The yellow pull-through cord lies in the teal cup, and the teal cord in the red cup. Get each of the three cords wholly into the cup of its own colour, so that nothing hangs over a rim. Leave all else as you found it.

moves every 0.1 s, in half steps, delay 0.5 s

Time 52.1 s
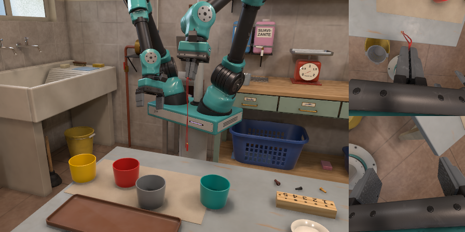C519 R479579509502591458431471434094 L513537457484593466407498536001

L425500451498508502500
L421502449498508502500
L423500451496508502500
L428500453496508502500
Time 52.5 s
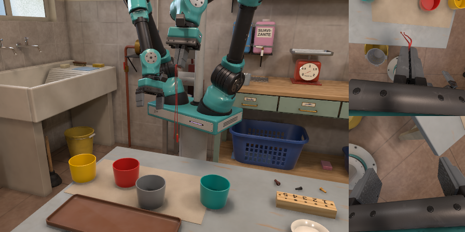C519 R479579509502591458431471434094 L503528451483592466408497540001

L438500461498506502500
L446500467498506500500
L456498470498506500500
L464500474
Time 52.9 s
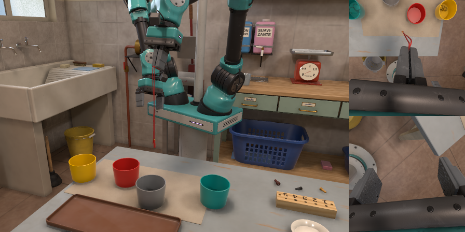C519 R479579509502591458431471434094 L487528441480592466411497545001

L472500482498502502500
L482500488498502502500
L490500494
L496500496
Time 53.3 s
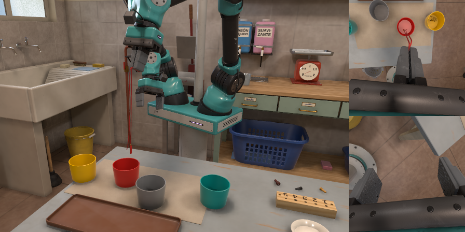C519 R479579509502591458431471434094 L474528432478591466413498549001

hold
L500500500
hold
hold
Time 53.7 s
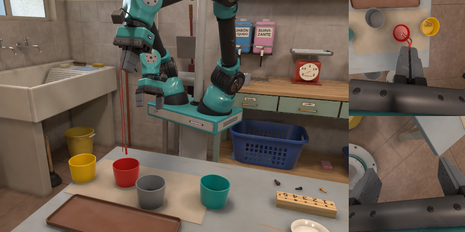C519 R479579509502591458431471434094 L468528429477591465414497551001

hold
hold
hold
hold
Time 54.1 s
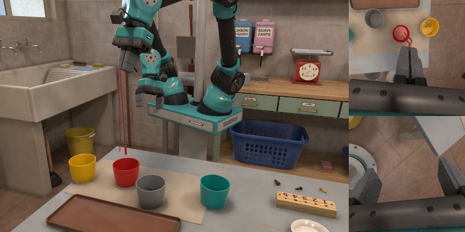C519 R479579509502591458431471434094 L468528429477591465414497551001

hold
hold
hold
hold
